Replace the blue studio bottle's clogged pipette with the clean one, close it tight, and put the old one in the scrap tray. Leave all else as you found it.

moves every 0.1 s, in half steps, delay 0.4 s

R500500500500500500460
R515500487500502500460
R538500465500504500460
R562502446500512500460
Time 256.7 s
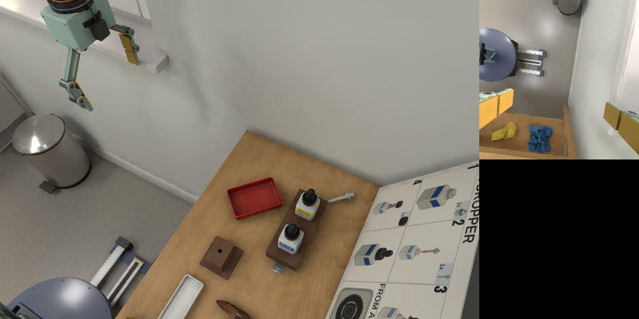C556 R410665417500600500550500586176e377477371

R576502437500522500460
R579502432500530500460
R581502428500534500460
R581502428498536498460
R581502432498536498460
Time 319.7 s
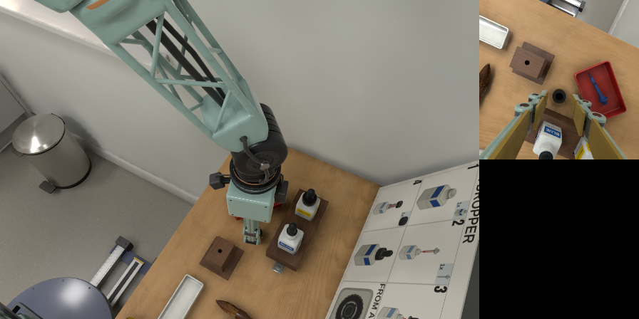C556 R502696328500600500524500597050e446509314

R498522500
R500516500
R500508500
hold
hold
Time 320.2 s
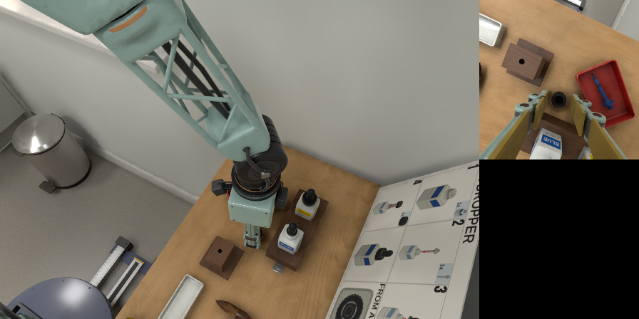C556 R502703328499600500524501597050e449514315

R500500500500500500472
hold
hold
hold
hold
hold
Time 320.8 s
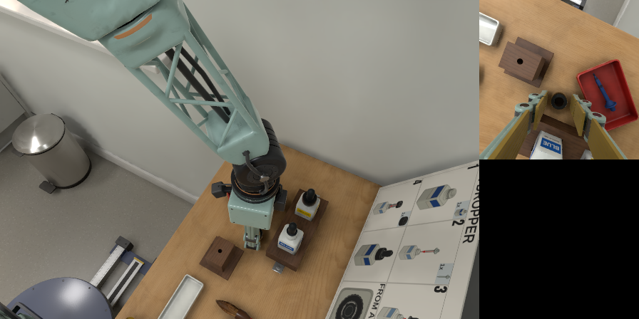C556 R502705328500600500524500597048e450516315

R500498500
R500488500
R500474500500498500500
R502452500500490500500
R502436500500482500500
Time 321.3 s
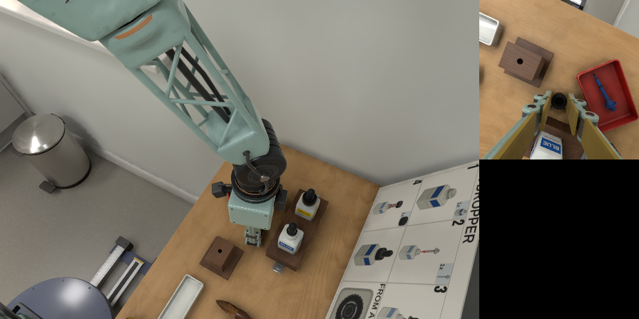C556 R502705328500600500524500597032e450516315

R502428498500474502500
R506432498500468502500
R510434497500466502500
R514434495500468502500
R520436493500468502500
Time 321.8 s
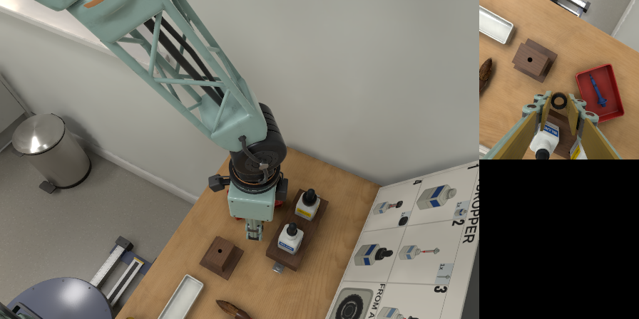C556 R503692328501600500511500599032e444505313

R525440490498468502500
R535446486498466500500
R545454483500466500500
R553468480500468500500
R557478480500470500500
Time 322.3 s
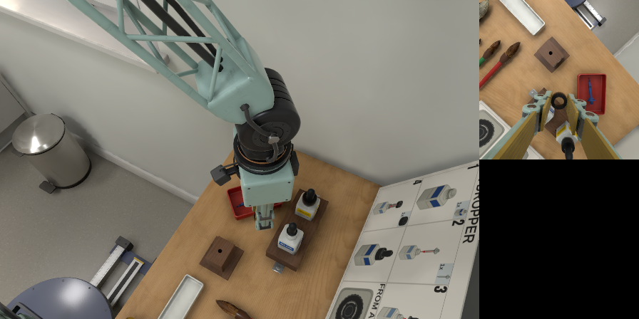C556 R506676327500600500483500599032e438497311

R549494483500478498500
R537506485500488498500
R518510493
hold
R500500500
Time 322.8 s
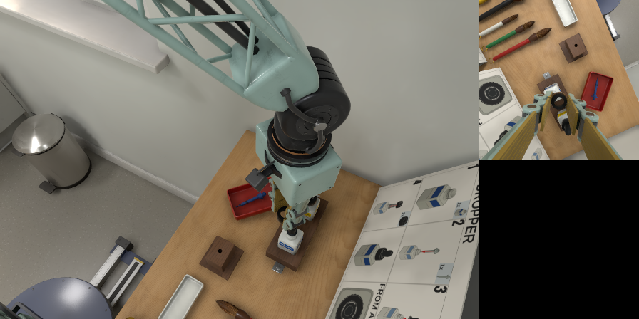C556 R520666321499600500453499589032e439497305

hold
R500504500
R500518500
R500536500
R500548500
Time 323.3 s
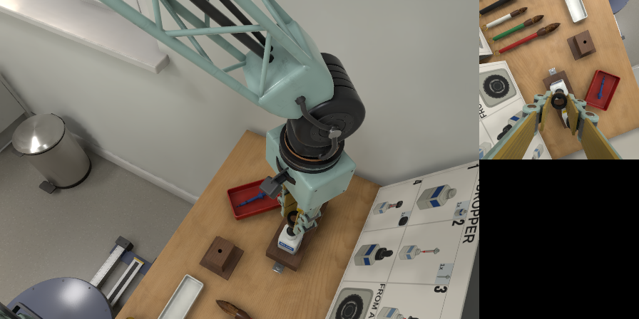C556 R522667320500600500452500588032e441498305

R500550500
R500544500
R500538500
R500528500
R500518500
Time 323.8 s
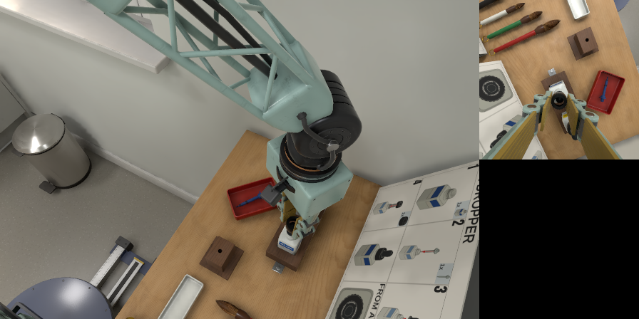C556 R522675320499600500452500588032e444503305

R498512500
R498512500
hold
hold
R500504500500534500500
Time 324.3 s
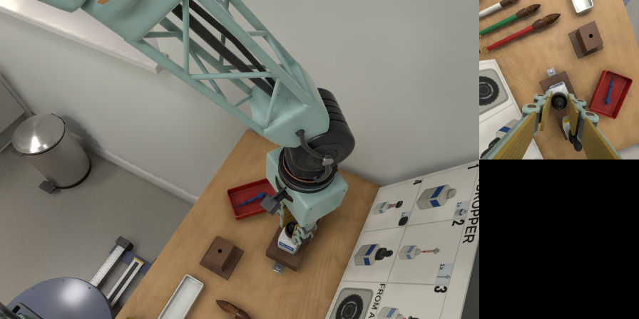C556 R522682320500600500452500588032e447508306

R500504500500568500500
R500504500500582500500
R500504500500584500500
R500504500500584500500
R500504500500584500500
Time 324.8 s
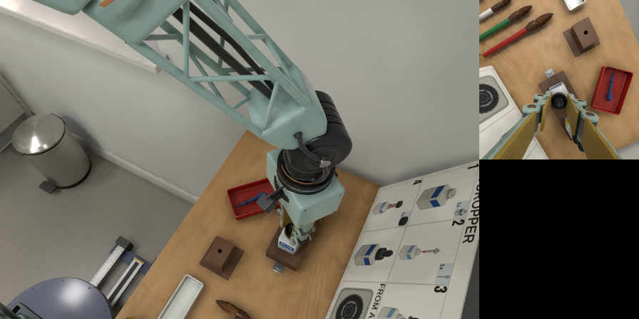C556 R522683320500600500468500595032e447508306

R500504500500584500500
R500504500500584500500
R500504500502582500500
R500504500502584500500
R500504500502584500500
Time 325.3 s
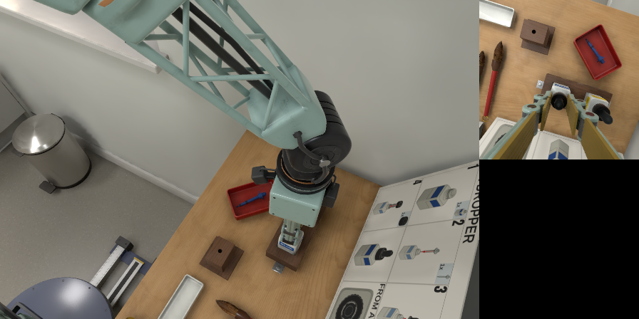C556 R522683320500600500544500590032e447508306

R500504502500584500500
R500504502500584500500
R500502500502582500500
R500502500502584500500
R500502500502584500500
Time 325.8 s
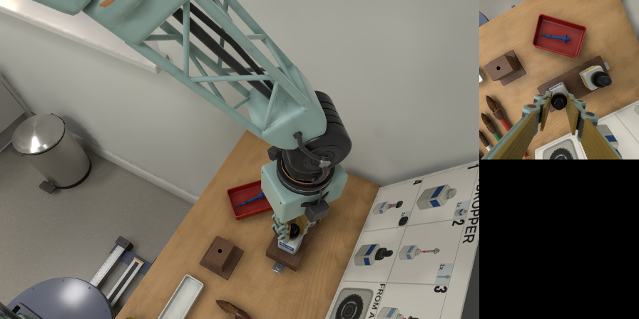C556 R522683320500600500594500533032e447508306

R500504502500582500500
R500502500500584500500
R500502500500584500500
R500502500500582500500
R500502502500572500500
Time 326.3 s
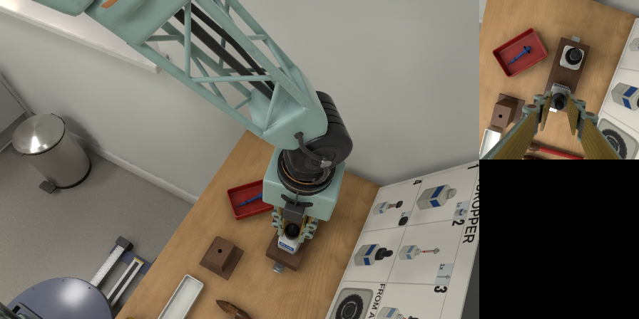C556 R522683320500600500591500458032e447508306

R500502500500542500500
hold
R500502500500502500500
hold
hold
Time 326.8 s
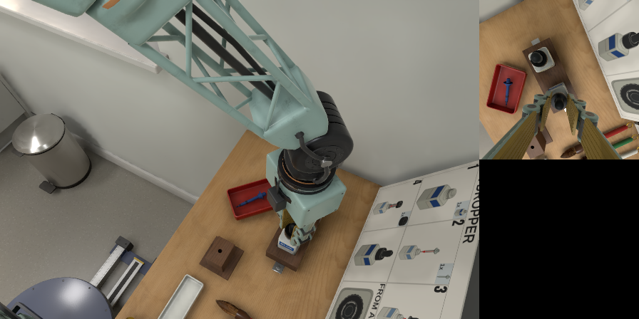C556 R522683320500600500541500409032e447508306

R500502500500500500510
R500502500500500500509
hold
hold
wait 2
R500500500500490500500
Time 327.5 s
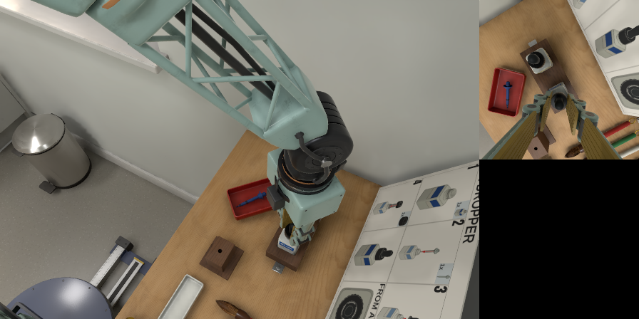C556 R522683320500600500539500408032e447508306

R500500500500460500500
R500500500500432500500
R500500502500418500500
R500500500500416500500
R500500500500418500500
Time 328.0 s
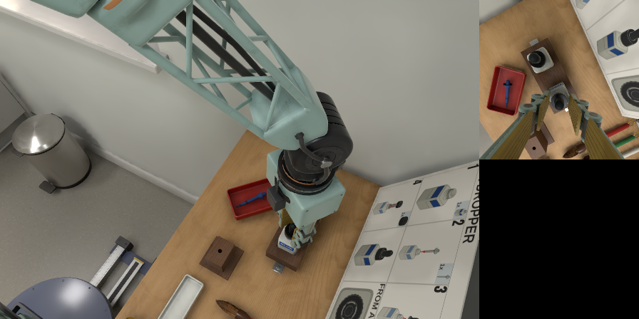C556 R522683320500600500545500411041e447509306

R500500500500420500500
R500500500500420500500
R500500500500418500500
R500500500500418500500
R500500500500418500500
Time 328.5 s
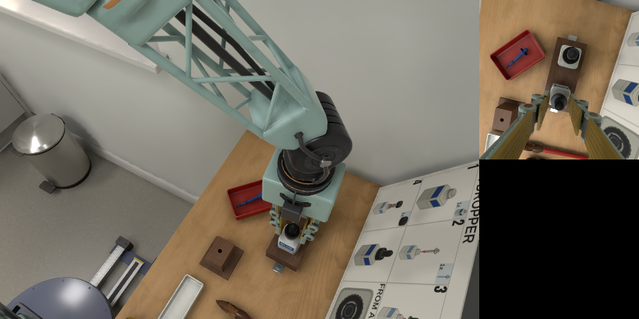C556 R522683320500600500596500473041e447508306

R500500500500420500500
R500498500500420502500
R500500500500418502500
R500500500500418500500
R500500500500420500500
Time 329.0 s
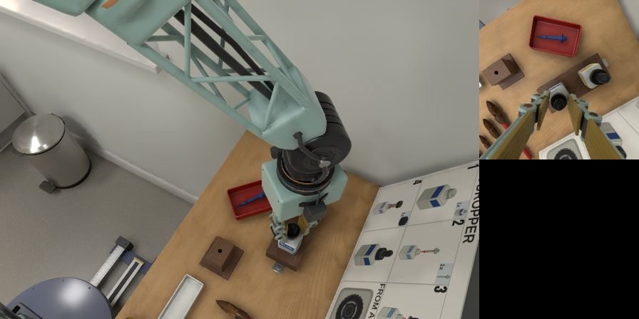C556 R522683320500600500588500548041e447508306

R500498500500420500500
R500500500500418500500
R500500500500418500500
R500500500500420500500
R500500500500420500500
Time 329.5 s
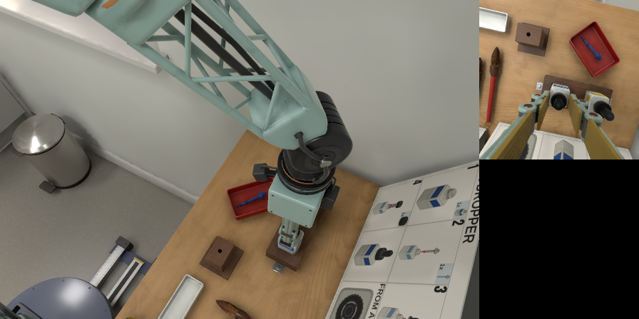C556 R522683320500600500537500593041e447508306

R500500500500418500500
R500500500500418500500
R500500500500420500500
R500500500500420500500
R500500500500418500500
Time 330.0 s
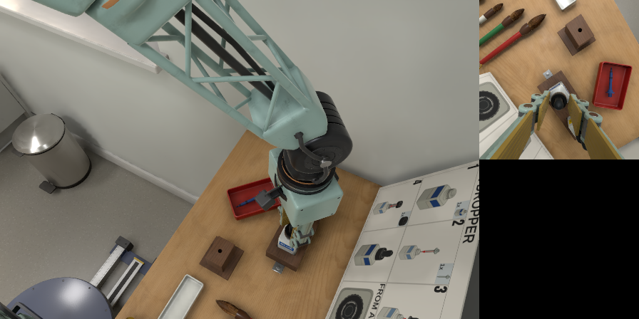C556 R522683320500600500462500592041e447508306

R500500500500418500500
R500500500500418500500
R500500500500420500500
R500500500500420500500
R500500500500420500500
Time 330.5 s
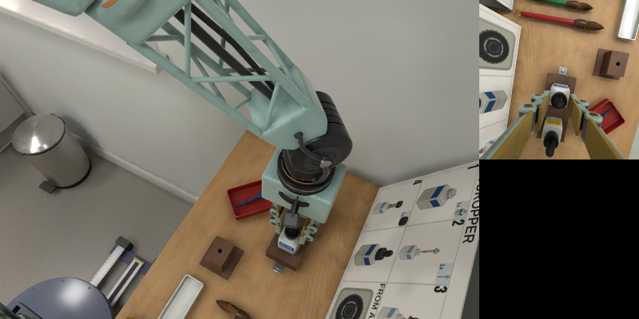C556 R522683320500600500405500532041e447508306

R500498500500418500500
R500500500500420500500
R500500500500444500500
R500500500500476500500
hold
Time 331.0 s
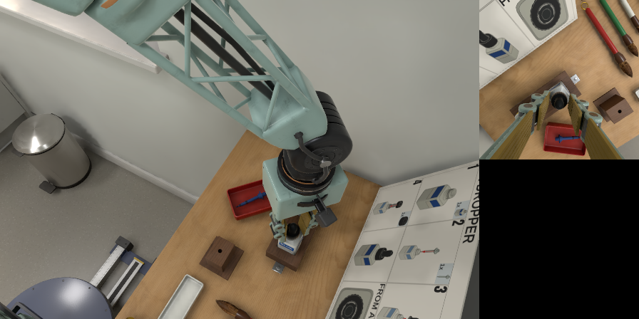C556 R522683320500600500407500464041e447508306

R500500500500502500481
hold
hold
hold
hold
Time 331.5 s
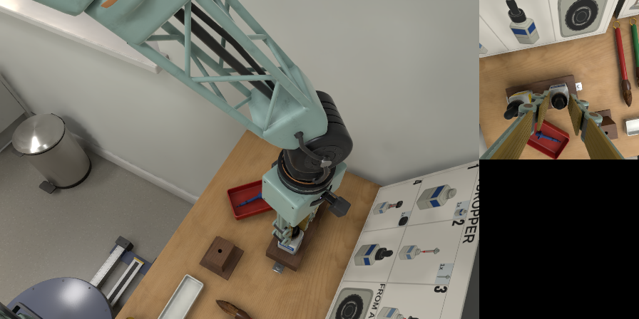C556 R522683320500600500424500435041e447508306

R500500500500524500500
R500500500500558500500
R500500500500578500500
R500500500500580500500
R500500500500580500500
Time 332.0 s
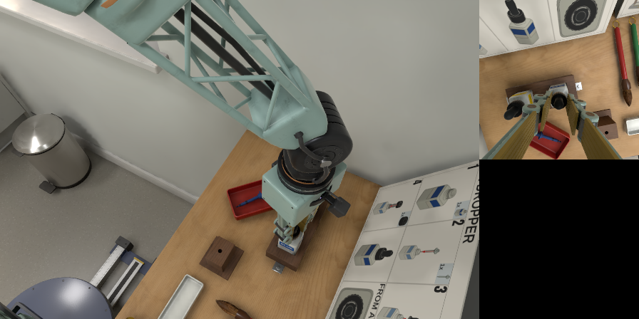C556 R522683320500600500422500437032e447508306

R500500500500582500500
R500500500500582500500
R500500502500582500500
R500500502500582500500
R500500500502582500500
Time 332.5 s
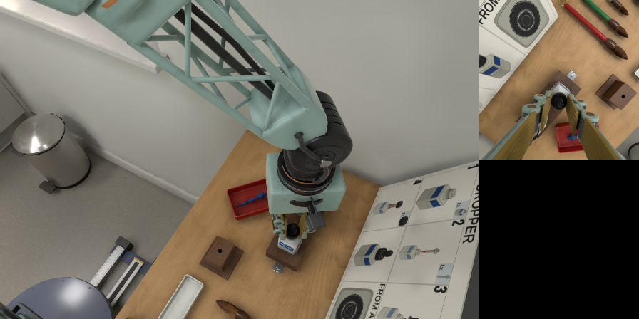C556 R522683320500600500401500512032e447508306

R500500500502580500500
R500500500502580500500
R500500502500582500500
R500500502500582500500
R500500500502580500500
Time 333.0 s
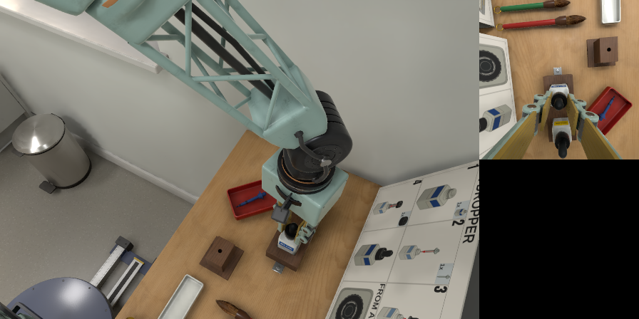C556 R522683320500600500432500573032e447508306

R500502500502582500500
R500500500502582500500
R500500502500582500500
R500500502500580500500
R500500502502580500500
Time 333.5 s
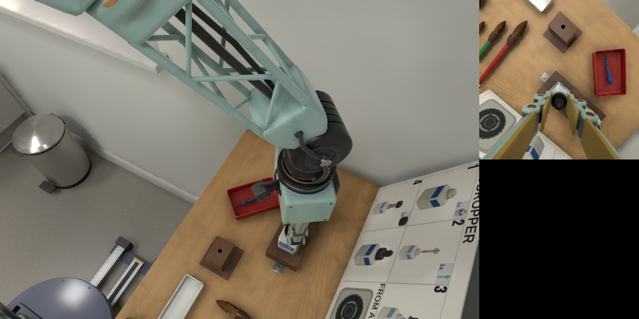C556 R522683320500600500509500600032e447508306

R500500500502582500500
R500500500502582500500
R500500500502582500500
R500500502500580500500
R500500502500580500500
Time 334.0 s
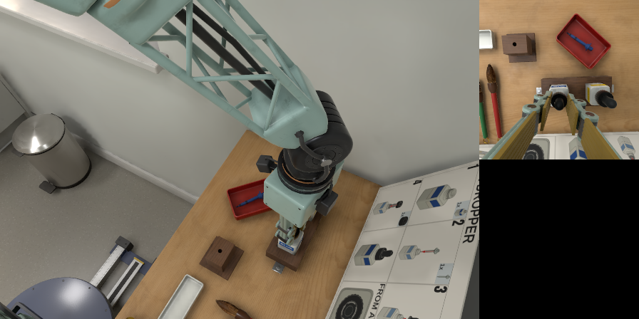C556 R522683320500600500576500565032e447508306

R500500502500582500500
R500500500502582498500
R500500500502582498500
R502500500502582500500
R502500500500582500500
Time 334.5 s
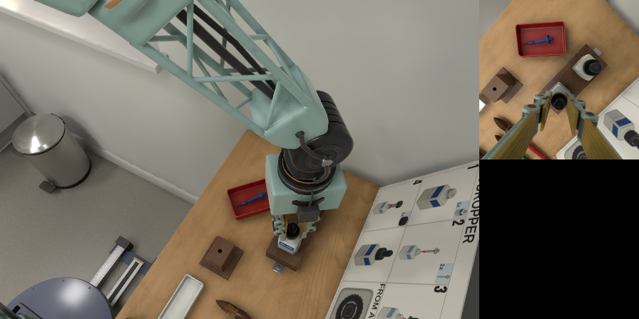C556 R522683320499600499600501502032e448509306

R500502500500582500500
R500500502500580498500
R500500502500570498500
R500500500500540500500
hold
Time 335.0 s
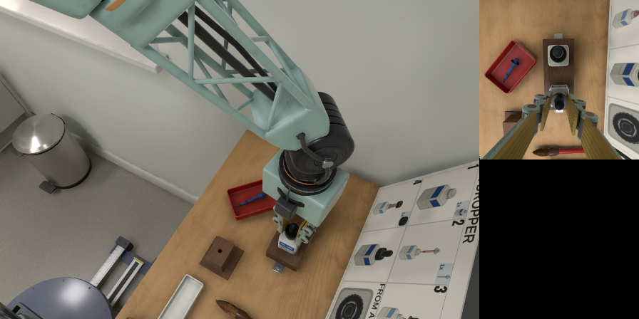C556 R522683320499600500572500431032e448509306

hold
hold
R500500500500500500510
R500500502500500500509
hold
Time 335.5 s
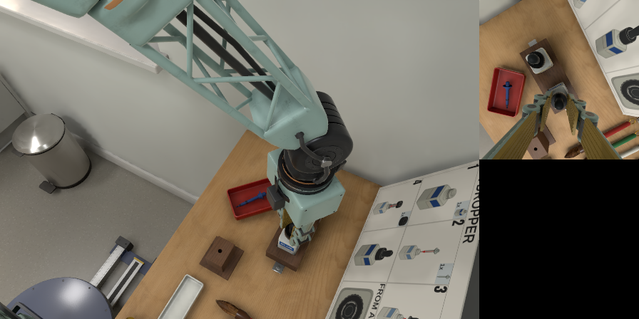C556 R522683320500600500539500408032e448509306

R500500500
hold
R500500500500476500500
R500500500500444500500
R500500500500424500500
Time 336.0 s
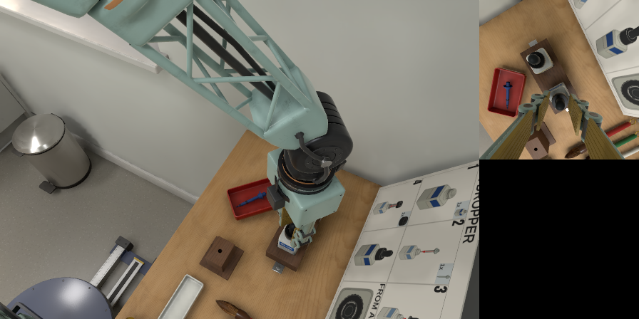C556 R522683321500600500539500408041e448509306

R500500500500420500500
R500500500500420500500
R500500500500420500500
R500500500500420500500
R500500500500420500500
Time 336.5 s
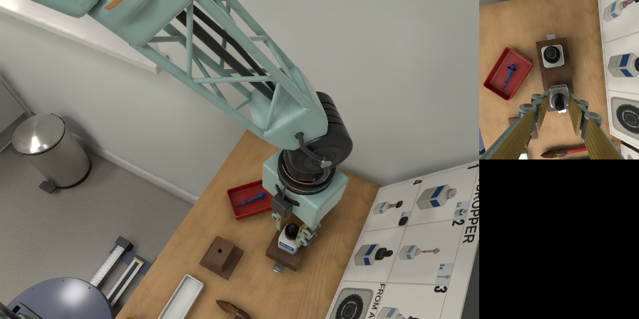C556 R522683320500600500574500432041e448509306

R500500500500420500500
R500500500500420500500
R500500500500420500500
R500500500500420500500
R500500500500420502500
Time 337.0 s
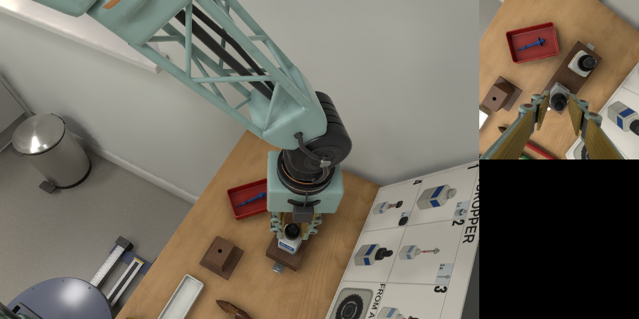C556 R522683320500600500600500502041e447508306

R498500500500420502500
R500502500500420500500
R500500500500420500500
R500500500500420500500
R500500500500422500500
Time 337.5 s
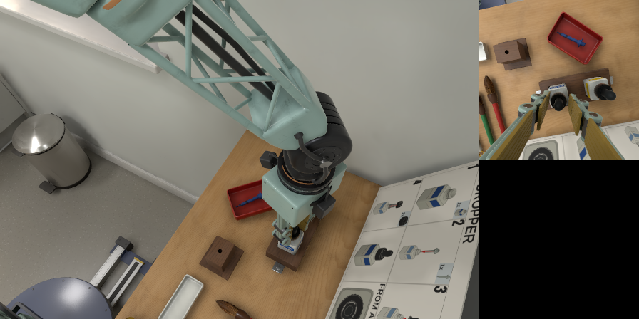C556 R522683320500600500571500570041e447509306

R500500500500420500500
R500500500500420500500
R500500500500420500500
R500500500500420500500
R500500500500420500500
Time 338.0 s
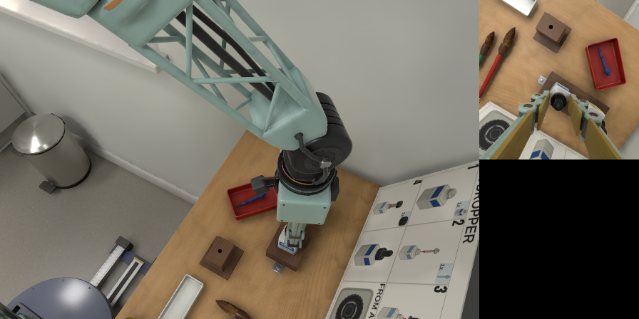C556 R522683320500600500504500600041e448509306

R500500500500420500500
R500500500500420500500
R500500500500420500500
R500500500500420500500
R500500500500420500500
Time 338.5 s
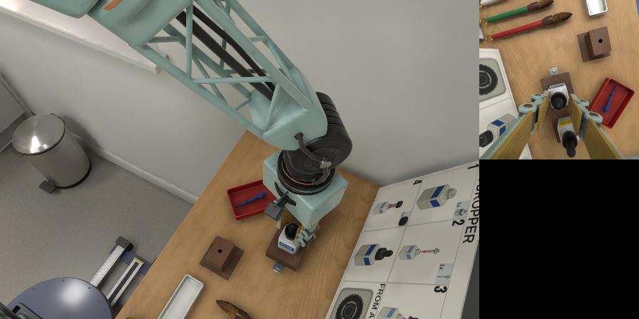C556 R522683320500600500428500569041e448509306

R500500500500420500500
R500500500500420500500
R500500500500422500500
R500500500500422500500
R500500500500420500500
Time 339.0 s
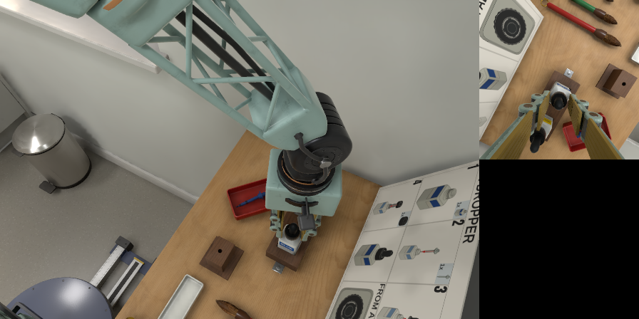C556 R522683320500600500400500508041e448509306

R500500500500424500500
R500500500500450500500
hold
hold
R500500500500502500481
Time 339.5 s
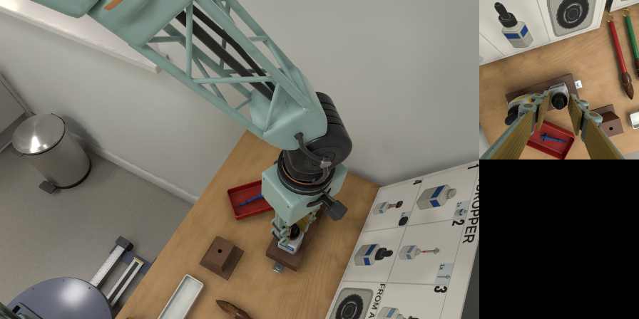C556 R522683320500600500422500438041e448509306

hold
hold
hold
hold
hold
R500500500500504500500
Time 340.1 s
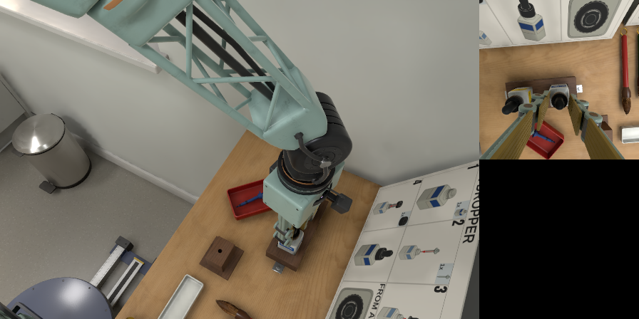C556 R522683320500600500432500427039e448509306

R500500500500530500500
R500500500500562500500
R500500500500578500500
R500500500500582500500
R500500500500582500500
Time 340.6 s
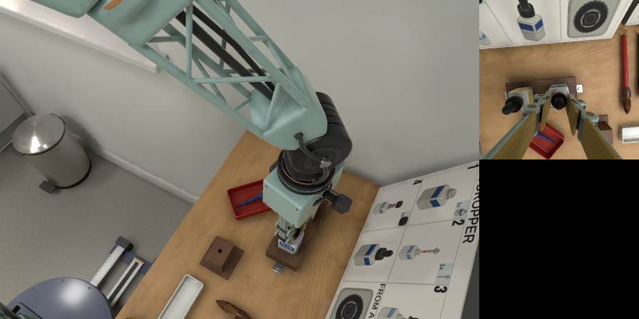C556 R522683320500600500429500430032e448509306

R500500500500582500500
R500500500500582500500
R500500500500580500500
R500500500502580500500
R500500500502582500500
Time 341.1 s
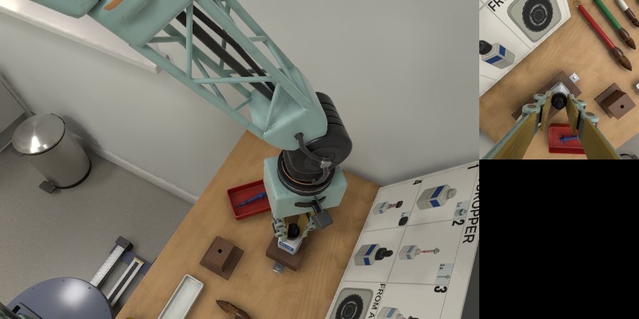C556 R522684320500600500401500488032e448509306

R500500500500582500500
R500500502500582500500
R500500502500580500500
R500500500502580500500
R500500500502580500500
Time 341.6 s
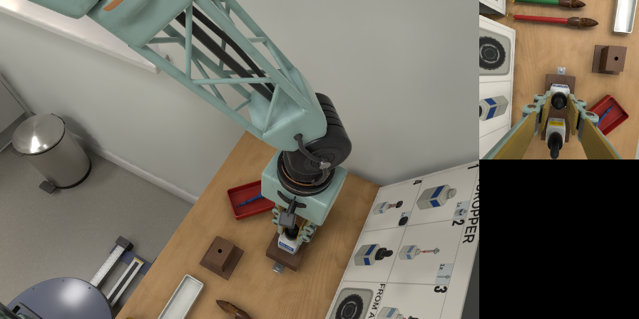C556 R522684320500600500425500567032e448509306

R500500500502582500500
R500500502500582500500
R500500502500580500500
R500500502502582500500
R500500500502582500500
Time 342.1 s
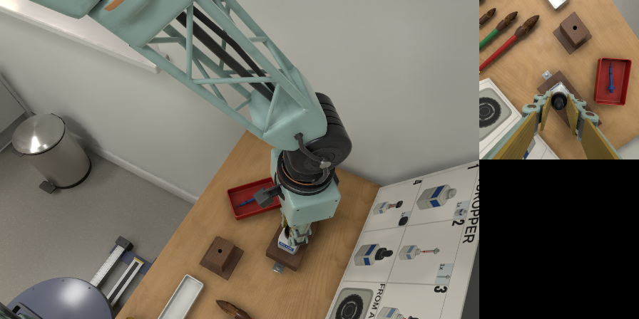C556 R522684320500600500485500599032e448509306

R500500500502582500500
R500500500502582500500
R500500502502582500500
R500500502502580500500
R500500502500580498500
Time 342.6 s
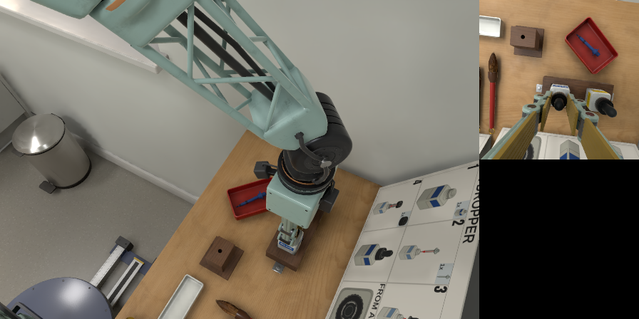C556 R522684320500600499564501577032e448509306

R500500502500582498500
R500500502502582500500
R502500500502582500500
R502500500502580498500
R500500502502580498500
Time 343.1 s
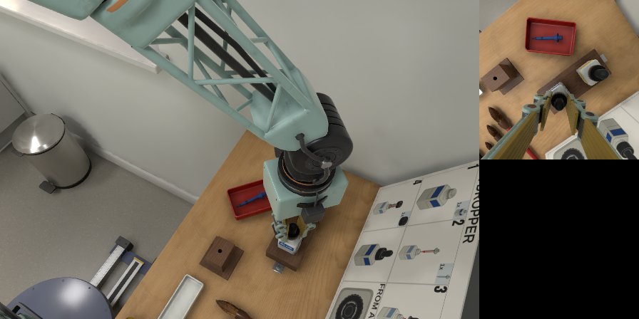C556 R522684320500600499598500518032e448509307

R500500502500582498500
R502500502500582500500
R500500502500568500500
R500502500502538500500
hold
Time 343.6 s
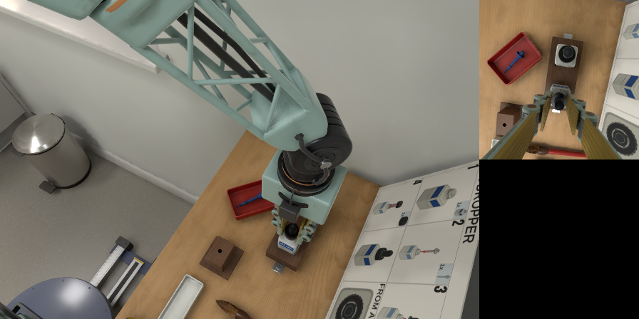C556 R522684320500600500583500445032e448509306

hold
R498500500500502502514
hold
hold
R500500500500500500500
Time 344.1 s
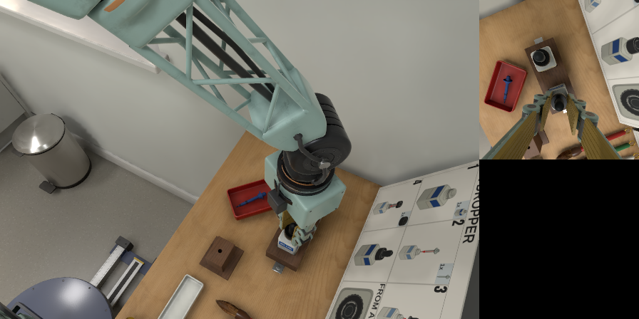C556 R522684320500600500550500414032e448509306

R502498500
R500478500
R500450500500500500534
R500426500
R500414500
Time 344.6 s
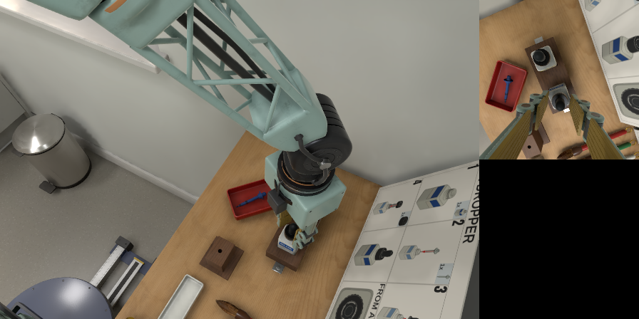C556 R522684320500600500550500413046e448509306

R500410500
R500408500
R500418500
R500432500
R502458500
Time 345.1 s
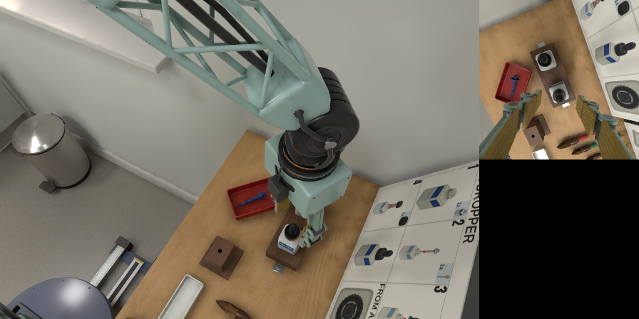C556 R522670320501600500550500413080e442500305

hold
R502502500
hold
hold
hold
